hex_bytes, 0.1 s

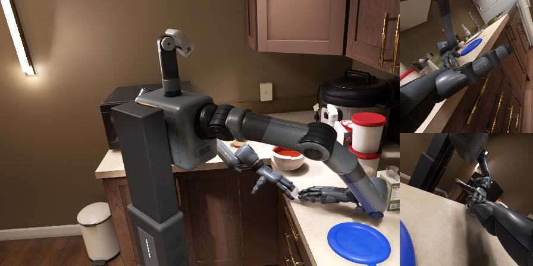R 384 783 1002, -33 92 20, -70 -38 60, 16, tips 58 103 74, 32 131 109, 6 141 111, -21 132 108. L 243 788 1120, 20 96 -18, -74 26 62, 96, tips 125 -25 44, 32 -132 108, 6 -142 111, -20 -131 109. Camera 1675, -4 38 92, 100 10 0

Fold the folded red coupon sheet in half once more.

800800800800800800D568008008008008008008008008008008008007FE7FF7E3800800800057800800800800800800800800800800800800
